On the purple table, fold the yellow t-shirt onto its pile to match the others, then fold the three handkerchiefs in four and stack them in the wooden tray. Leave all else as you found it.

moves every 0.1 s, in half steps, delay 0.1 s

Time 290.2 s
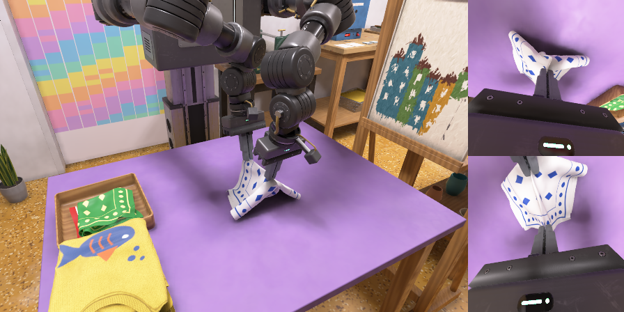C531 R510610424513597478414500449002e474511395 L523610403487597522414500449002e555516439

hold
L500496497
hold
hold
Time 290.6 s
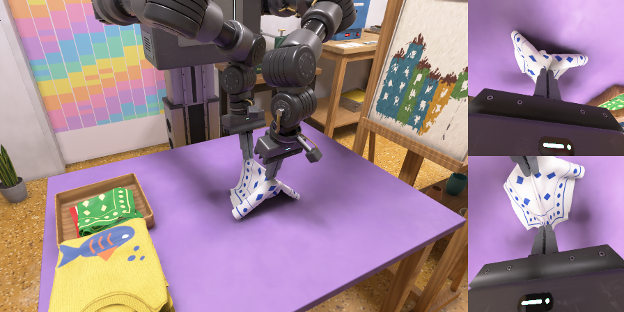C531 R510610424513597478414500449002e474511396 L523610403486596522414500449002e555516439

hold
L500498500
hold
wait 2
R500490500500498500500 L500490500500498500500
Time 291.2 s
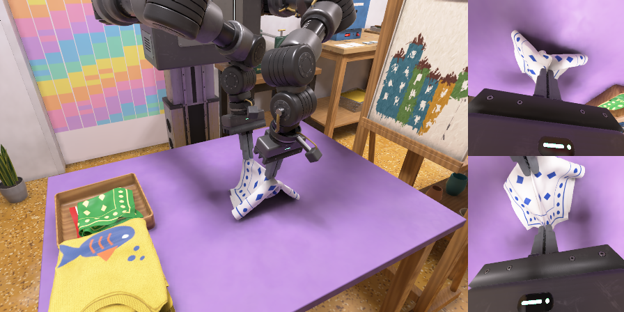C531 R510610424513597478414500449002e474511396 L523610403486596522414500449002e555516439

R500480500500494500500 L502480501500496500500
R500468500499492502500 L504468501499492502500
R500458500499490502500 L506460505499490502500
R500448497499488502500 L510450503499486502500
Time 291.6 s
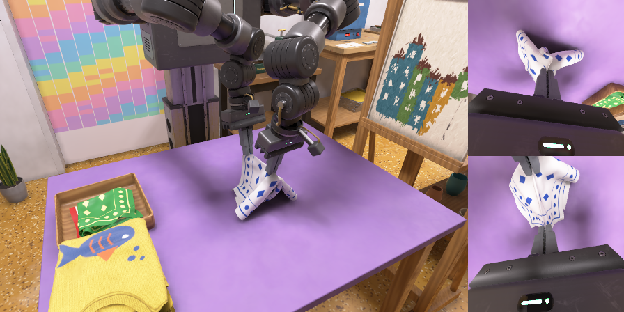C531 R509605424513597478416499446002e474507395 L523605403485597521416499445002e558513439

R499446494498486503500e491434505 L510444503498484503500
R500450493498484503500e495424514 L512448501498480503500
R502454491498480503500e488438509 L514454501498478503500
R505458486496474502500e477456497 L517460498498474503500e538472516
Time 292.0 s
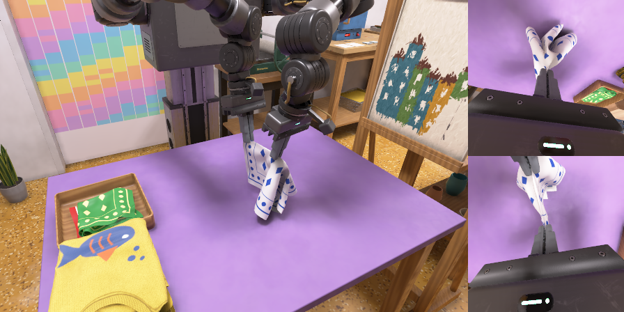C531 R510594423514597478422497437002e472495397 L525594403481597517424497436002e566507442

R506462479496470502500 L519462492498470503500e540468520
R508464470496470502500 L520464487498466503500e535474520
R511464463496470502500 L523464483496466502500
R514468455496468502500 L525468477496466502500
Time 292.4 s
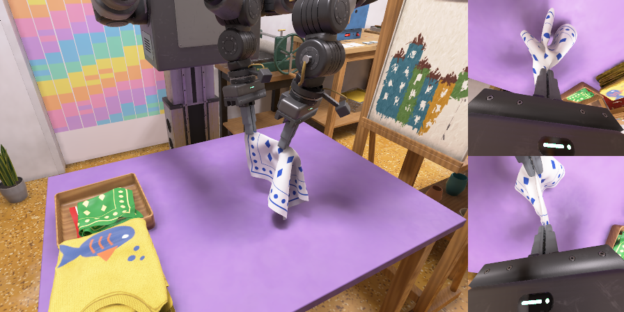C531 R511586418517596478437494423002e467487395 L529587401476597510440494420002e574502446

R518470451496468502500e455496476 L529468472496468502500
R518472443496470502500 L533472467496468502500
R520476437496470502500 L535476464496468502500
R521478433496470502500 L536480462496466502500
